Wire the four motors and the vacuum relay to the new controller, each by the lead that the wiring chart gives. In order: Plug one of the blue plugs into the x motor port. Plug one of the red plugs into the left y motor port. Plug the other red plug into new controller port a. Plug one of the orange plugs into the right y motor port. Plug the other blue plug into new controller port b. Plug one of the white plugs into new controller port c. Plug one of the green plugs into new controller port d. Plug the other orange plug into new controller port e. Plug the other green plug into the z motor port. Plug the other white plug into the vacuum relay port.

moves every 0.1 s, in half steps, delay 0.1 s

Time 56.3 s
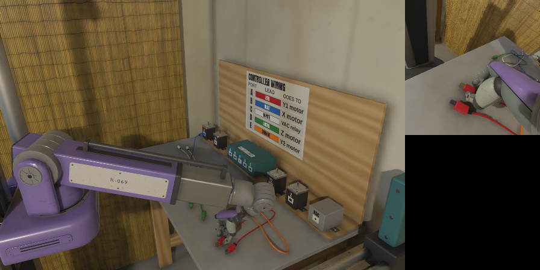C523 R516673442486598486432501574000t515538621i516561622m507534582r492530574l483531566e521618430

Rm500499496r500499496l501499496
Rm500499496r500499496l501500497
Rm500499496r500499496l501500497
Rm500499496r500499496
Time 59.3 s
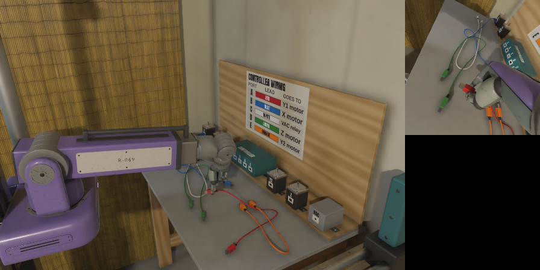C523 R509654492478596482509520597000t515537621i516561622m507533570r492528565l483531557e498599464

R494494593495550546500
R494498593493550547500t502514495i503483495r499501498
R490502594492552545500
R490504592491554541500
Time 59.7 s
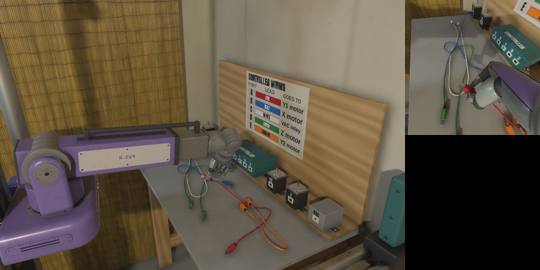C523 R507654510446584490532532589000t515537621i516561622m507533570r492529565l483531557e504601475

R489504591492558537500
R490502586493560534500
R488502582494562532500
R488502580494560532500
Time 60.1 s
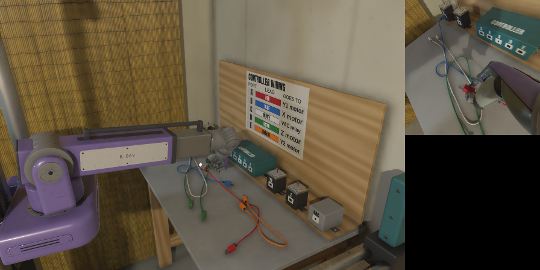C523 R503654530426566512554549568000t515537621i517560622m507533570r492529565l483531557e505605488

R486500583495560534500
R486498583495560535500
R486498583496560537500
R487502585496558537500
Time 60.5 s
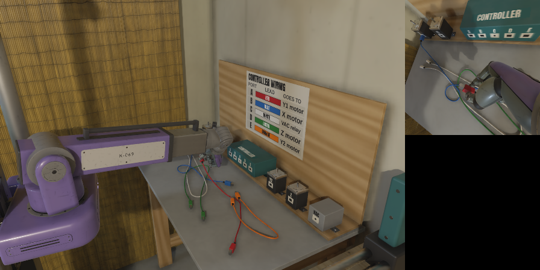C523 R500654549423548542563567539000t515537621i517560622m507533570r492529565l483531557e501608498

R486506589497558539500
R484508594497556541500
R480506596498554543500
R477504599498552543500
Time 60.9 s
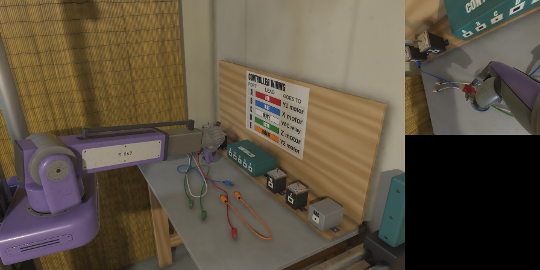C523 R497655570435528571550586512000t515537621i517560622m507533570r492529565l483531557e495612510

R478502601498550543500
R480508608498546543500
R487516608497542541500t503515494r500500498
R505526594498538537500
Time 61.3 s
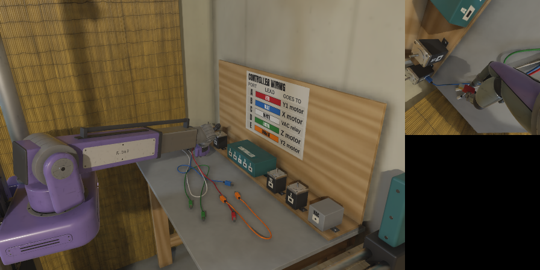C523 R493656593457512589522597497000t515537621i517560622m507533570r492529564l483531557e489617526

R522532571498534530500
R525528542498524520500
R519518517498514511500
R510506503
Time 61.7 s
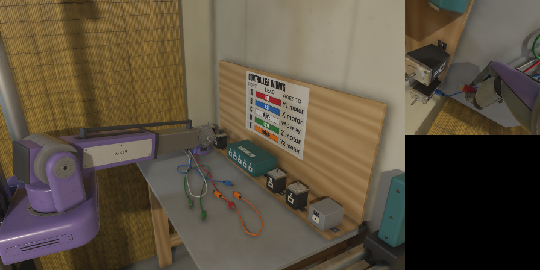C523 R497662607474508596502600493000t515537621i517560622m507533570r492529564l483531557e490623540

hold
R499498498
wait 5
R499496496
hold
hold
hold
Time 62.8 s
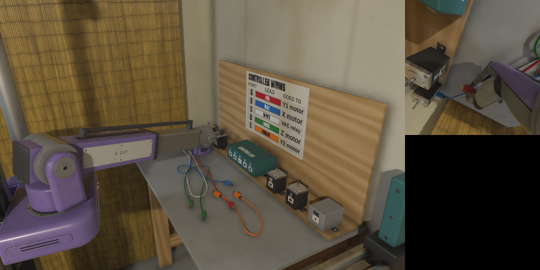C523 R498663607476508597500600492000t515537621i517560622m507533570r492529564l483531557e491624541

hold
R523502507501502504500
R546510516502502506500
R553512520502500506500
R548510517502500506500
